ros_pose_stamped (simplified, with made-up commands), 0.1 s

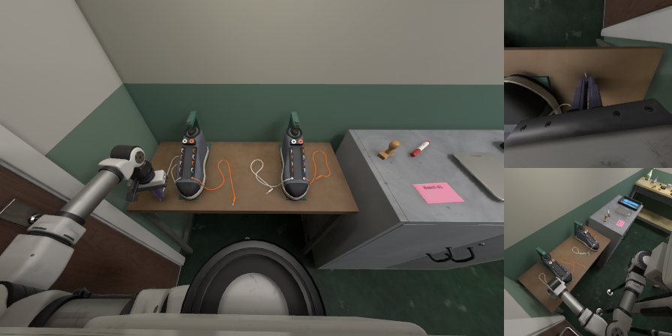R 581 370 20, 1 1 -100, -23 97 1, 5. Base. Camera 246 1 602, 63 1 -77, 1 -100 0
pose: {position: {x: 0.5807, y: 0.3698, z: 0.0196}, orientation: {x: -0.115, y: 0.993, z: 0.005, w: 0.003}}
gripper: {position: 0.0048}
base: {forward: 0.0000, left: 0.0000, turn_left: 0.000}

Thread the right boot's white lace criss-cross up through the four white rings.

pose: {position: {x: 0.5665, y: 0.3652, z: 0.0136}, orientation: {x: -0.108, y: 0.994, z: 0.003, w: 0.002}}
gripper: {position: 0.0000}
